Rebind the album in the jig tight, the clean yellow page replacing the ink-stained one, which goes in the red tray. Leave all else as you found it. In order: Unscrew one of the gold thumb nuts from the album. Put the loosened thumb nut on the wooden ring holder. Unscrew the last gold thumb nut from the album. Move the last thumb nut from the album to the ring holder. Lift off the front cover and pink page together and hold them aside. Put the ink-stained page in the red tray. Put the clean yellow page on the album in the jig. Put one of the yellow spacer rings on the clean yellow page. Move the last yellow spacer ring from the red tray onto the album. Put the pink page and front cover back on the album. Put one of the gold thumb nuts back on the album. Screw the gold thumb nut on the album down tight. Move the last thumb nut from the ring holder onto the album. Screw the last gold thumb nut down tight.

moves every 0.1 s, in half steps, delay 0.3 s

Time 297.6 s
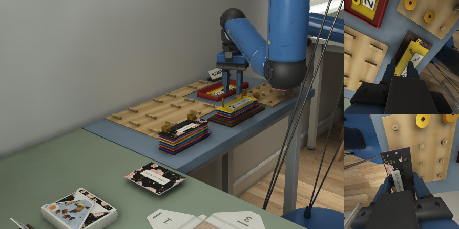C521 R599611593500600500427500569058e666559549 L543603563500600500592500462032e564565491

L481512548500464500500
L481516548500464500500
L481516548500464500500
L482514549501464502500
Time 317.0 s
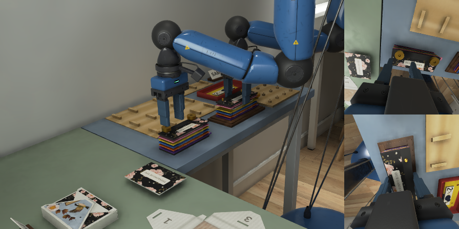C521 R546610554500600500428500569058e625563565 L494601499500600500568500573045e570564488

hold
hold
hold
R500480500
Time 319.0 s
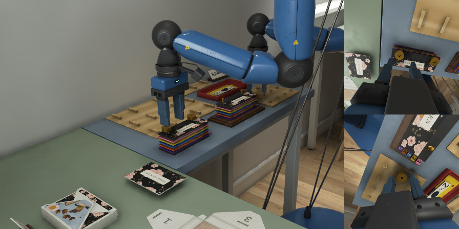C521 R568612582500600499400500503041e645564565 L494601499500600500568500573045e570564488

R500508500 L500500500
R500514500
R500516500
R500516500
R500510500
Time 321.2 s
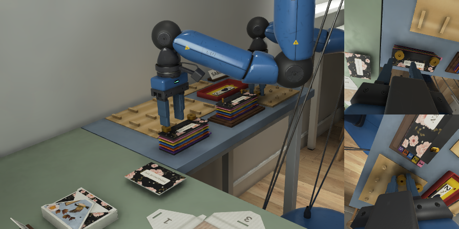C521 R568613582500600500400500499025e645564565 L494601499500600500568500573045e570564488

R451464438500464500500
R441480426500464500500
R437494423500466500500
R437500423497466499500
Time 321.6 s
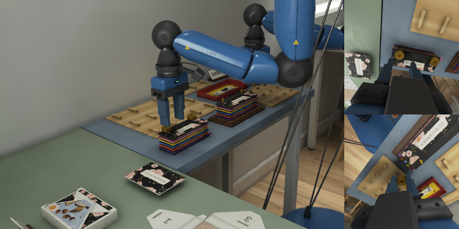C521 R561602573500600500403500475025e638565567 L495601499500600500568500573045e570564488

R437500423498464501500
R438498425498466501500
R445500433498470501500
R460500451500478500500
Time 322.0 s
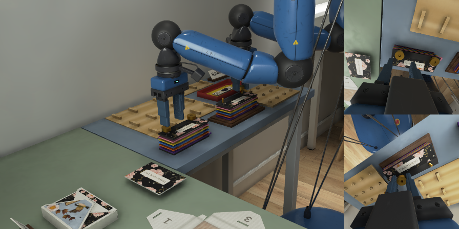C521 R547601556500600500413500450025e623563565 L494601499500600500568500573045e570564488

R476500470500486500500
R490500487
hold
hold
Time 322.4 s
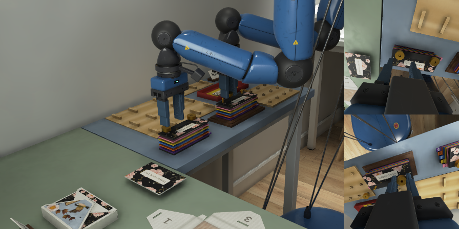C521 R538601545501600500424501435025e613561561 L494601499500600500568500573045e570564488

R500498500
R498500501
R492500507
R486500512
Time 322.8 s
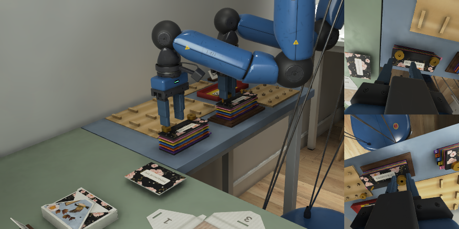C521 R537601544500600500424500435025e613561561 L494601499500600500568500573045e570564488

R488502511
R492502509
R496502505
hold
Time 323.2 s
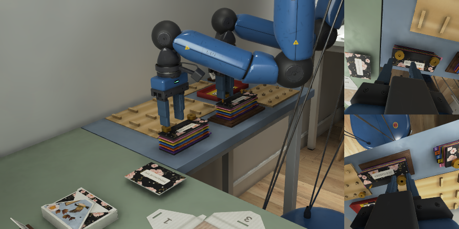C521 R535602546500600500424500435025e612560561 L494601499500600500568500573045e570564488

R500504500
R500508500
R500510500
R500512500
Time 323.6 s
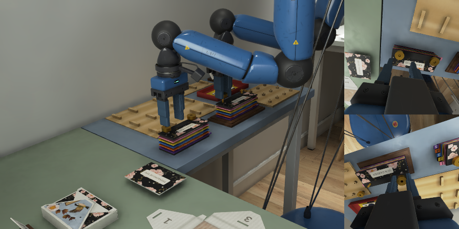C521 R534602547500600500424500435025e611560561 L494601499500600500568500573045e570564488

R500516500
R500520500
hold
R501518502
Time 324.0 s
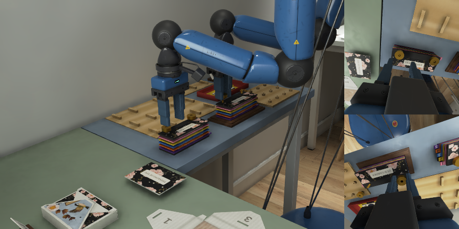C521 R534603547500600500424500435025e611560561 L495601499500600500568500573045e570564488

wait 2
R501508502
R501502502
R499496503
R499494503
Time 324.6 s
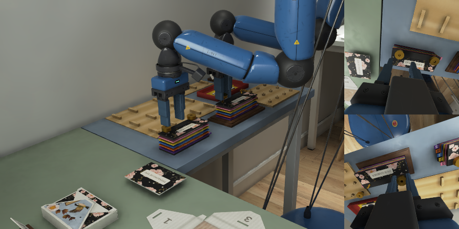C521 R534603547500600500424500435024e611560561 L495601499500600500568500573045e570564488

R498494501
R500498500
R500506500
R500512500
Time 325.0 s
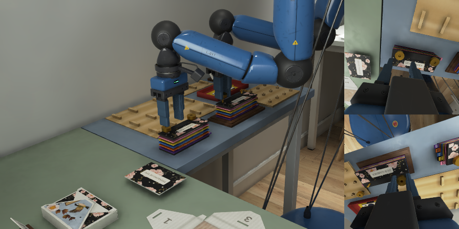C521 R534602547500600500424500435024e611560561 L494601499500600500568500573045e570565488

R500514500
R500514500
R500510500
hold
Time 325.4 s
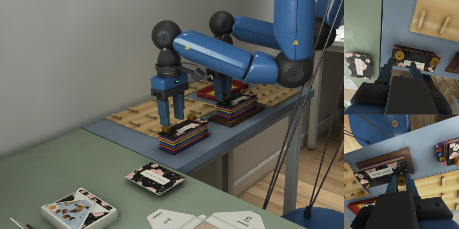C521 R534605547500600500424500435024e611560561 L494601499500600500568500573045e570564488

hold
hold
R500504500500500500510
hold
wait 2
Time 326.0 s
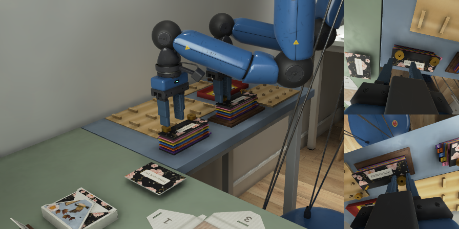C521 R534605547500600500424500435024e611560561 L494601499500600500568500573045e570564488

R500498500
R502494499
R502494499500474500500
R500498500500430500500
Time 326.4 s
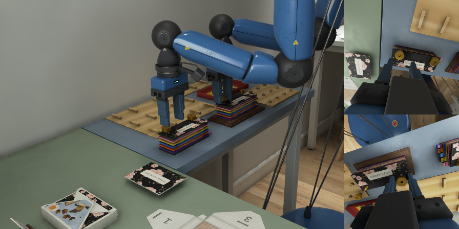C521 R534606547500600500424500435034e612560561 L494601499500600500568500573045e570564488

R498500501500402500500
R500500500500392500500
R500500500500416500500
R500500500500460500500
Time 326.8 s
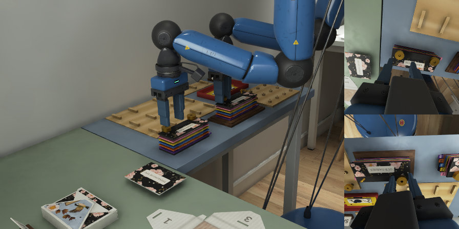C521 R534605547500600500460500408034e611560561 L494601499500600500568500573045e570564488

hold
hold
R500498500500502500466
hold
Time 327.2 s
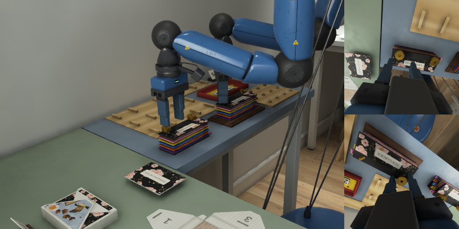C521 R534605547500600500498500400034e611560561 L494601499500600500568500573045e570564488

hold
hold
hold
hold
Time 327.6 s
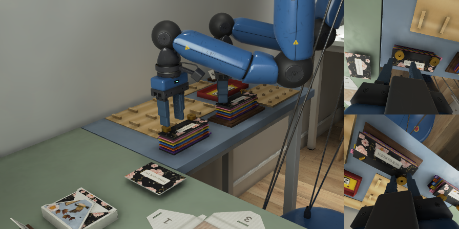C521 R534605547500600500497500400025e611560561 L494601499500600500568500573045e570564488

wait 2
R501502502500506500500
R501502502500546500500
R500502500500588500500
R500502500500606500500
R500502500500608500500
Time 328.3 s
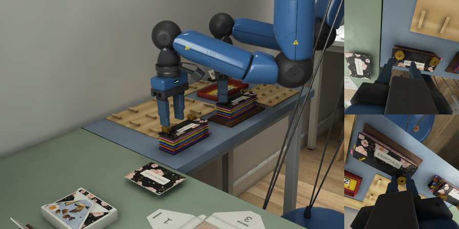C521 R534605547500600500490500401024e611560561 L494601499500600500568500573045e570564488

R500502500500608500500
R500502500501610502500
R500502500501610502500
R500502500500610500500
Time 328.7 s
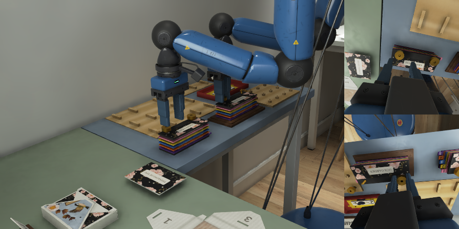C521 R534605547500600500422500437024e611560561 L494601499500600500568500573045e570564488

R500502500500610500500
R500502500500610500500
R500502500500610500500
R500502500500610500500
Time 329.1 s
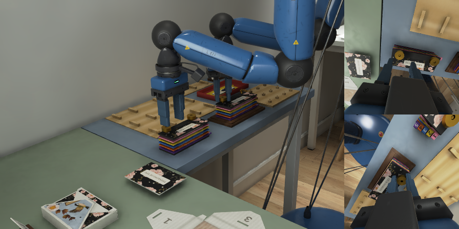C521 R534605547500600500401500516024e611560561 L494601499500600500568500573045e570564488

R500502500500610500500
R500502500500610500500
R500502500500610500500
R500502500500608500500
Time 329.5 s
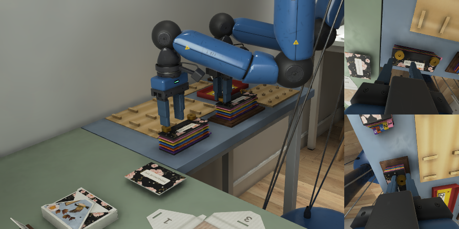C521 R534605547500600500446500584024e611560561 L494601499500600500568500573045e570564488

R500502500500610500500
R500502500500610500500
R500502500500610500500
R500502500500610500500
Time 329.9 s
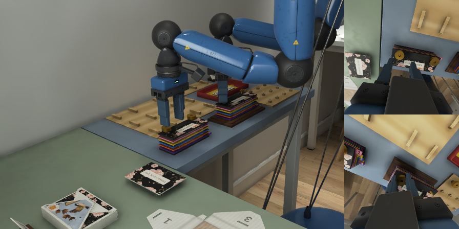C521 R534605547500600500526500596024e612560561 L494601499500600500568500573045e570564488

R500502500500610500500
R500502500500608500500
R501502502500610500500
R501502502500610500500
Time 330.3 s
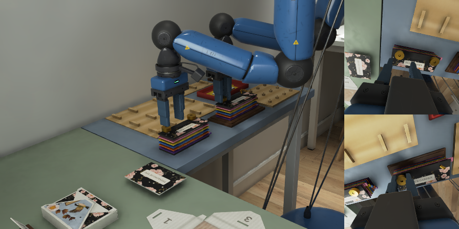C521 R534605547500600500589500545024e612560561 L494601499500600500568500573045e570564488

R500502500500610500500
R500502500500610500500
R500502500500608500500
R502502499500600500510
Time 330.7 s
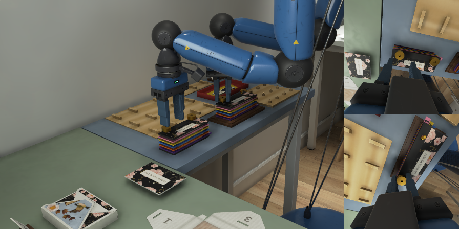C521 R534605547500600500593500463024e612560561 L494601499500600500568500573045e570564488

R502502499500562500500
R502502499500522500500
R500500500
hold
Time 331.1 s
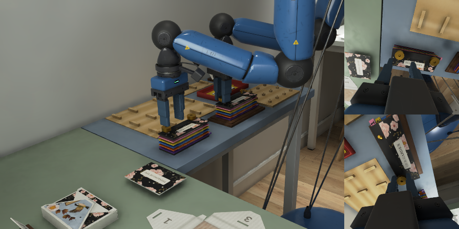C521 R534605547500600500542500409025e612560561 L494601499500600500568500573045e570564488

hold
R500500500500454500500
R500500500500406500500
R500500500500392500500
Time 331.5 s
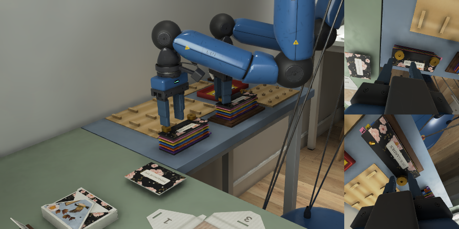C521 R534606547500600500538500408034e612560561 L494601499500600500568500573045e570564488

R500500500500392500500
R500500500500390500500
R500498500500390500500
R500498500500392500500
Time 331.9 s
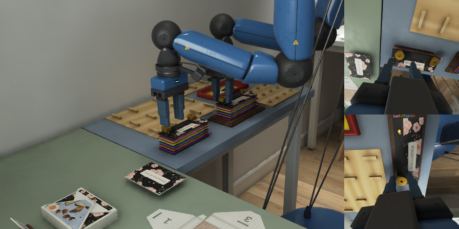C521 R534606547500600500592500460034e612560561 L494601499500600500568500573045e570564488

R500500500500392500500
R500500500500390500500
R500500500500390500500
R500500500500392500500
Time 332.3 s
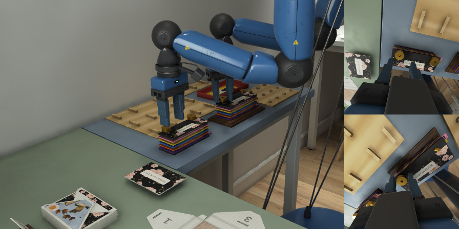C521 R534606547500600500591500541034e612560561 L494601499500600500568500573045e570564488

R500500500500392500500
R500498500500390500500
R500498500500390500500
R500500500500392500500
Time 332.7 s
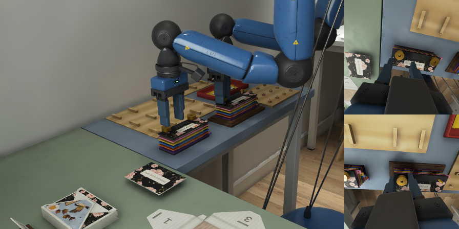C521 R534606547500600500530500595034e612560562 L494601499500600500568500573045e570564488

R502500499500392500500
R502500499501390502500
R500500500501390502500
R500500500500392500500
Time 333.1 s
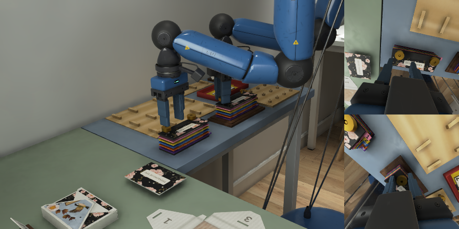C521 R534606547500600499449501586034e612560562 L494601499500600500568500573045e570564488

R500500500502392499500
R501500502500392500500
R500498500500392500500
R500498500500390500500
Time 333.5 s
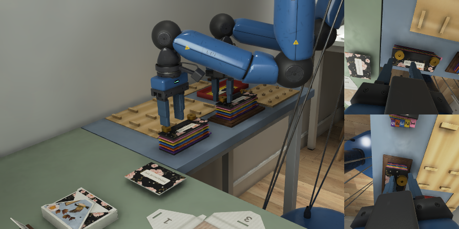C521 R534606547500600500402500520034e612560561 L494601499500600500568500573045e570564488

R500500500500390500500
R500500500500392500500
R500500500500392500500
R500500500500392500500
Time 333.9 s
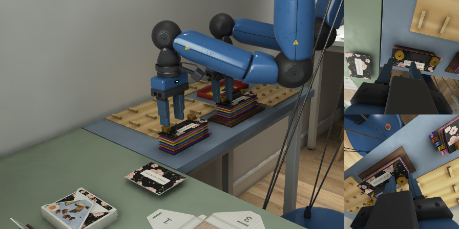C521 R534606547500600500420500441034e612560561 L494601499500600500568500573045e570564488

R500500500500398500500
R500498500500436500500
hold
hold
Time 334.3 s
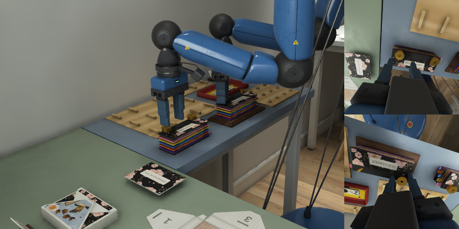C521 R534606547500600500488500401034e611560561 L494601499500600500568500573045e570564488

R502500499498500501466
hold
hold
hold
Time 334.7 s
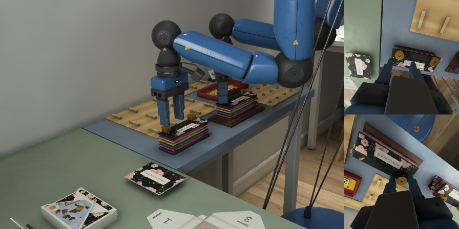C521 R534606547500600500497500400034e612560561 L494601499500600500568500573045e570564488

hold
hold
hold
hold
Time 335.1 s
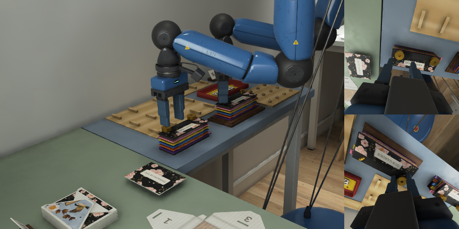C521 R534606547500600499497499400026e612560562 L494601499500600500568500573045e570564488

R500500500500546500500
R500500500502594499500
R500500500502608499500
R500500500500608500500
R501500502500608500500
R501500502502610499500
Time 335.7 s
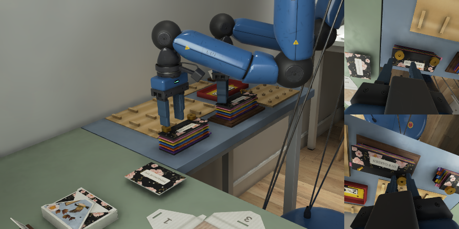C521 R534606547500600500454500411026e612560561 L494601499500600500568500573045e570564488

R500500500500610500500
R500500500500608500500
R500500500499608498500
R500500500500610500500
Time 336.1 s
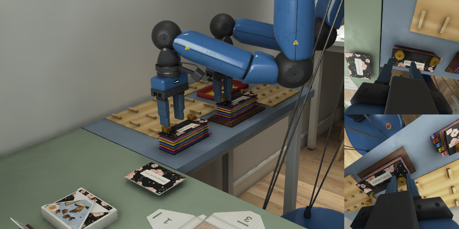C521 R534606547500600500403500475026e612560562 L494601499500600500568500573045e570564488

R500500500500610500500
R500500500500608500500
R502500499499608498500
R502500499500610500500
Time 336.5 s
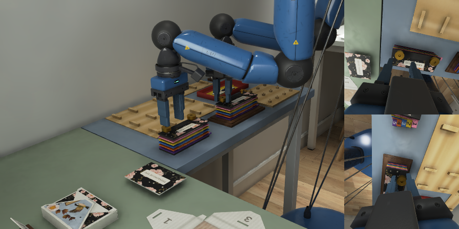C521 R534606547500600500417499555026e612560561 L494601499500600500568500573045e570564488

R500500500500610500500
R500500500498608501500
R500500500498608501500
R500500500500610500500
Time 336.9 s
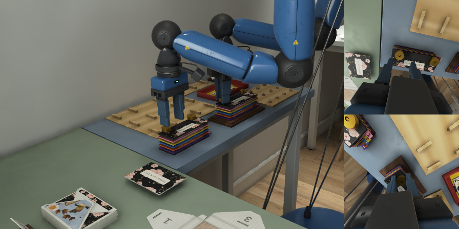C521 R534606547500600501485499599026e612560561 L494601499500600500568500573045e570564488

R500500500498610501500
R500500500498610501500
R500500500500608500500
R500500500500608500500
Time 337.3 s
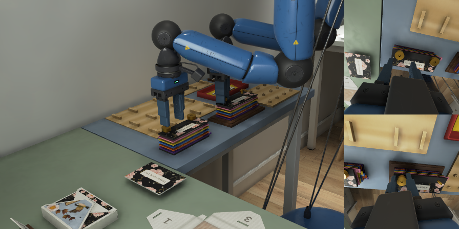C521 R534606547500600500564500577026e612560561 L494601499500600500568500573045e570564488

R500500500498610501500
R500500500500610500500
R500500500500608500500
R500500500501608502500
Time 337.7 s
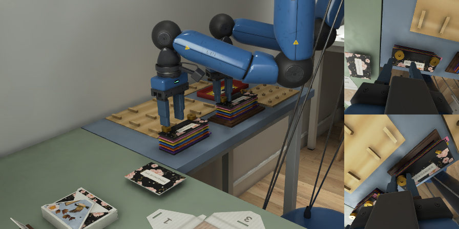C521 R534606547500600500600500504026e612560562 L494601499500600500568500573045e570564488

R500500500500610500500
R500500500500602500510
R500500500500562500508
hold
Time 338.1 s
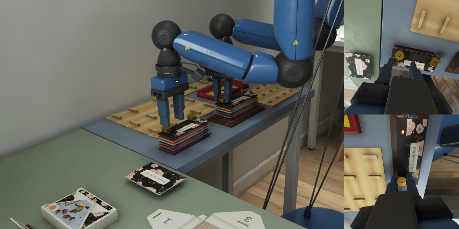C521 R534606547500600500570500429026e612560562 L494601499500600500568500573045e570564488

R500500500500504500500
hold
hold
hold
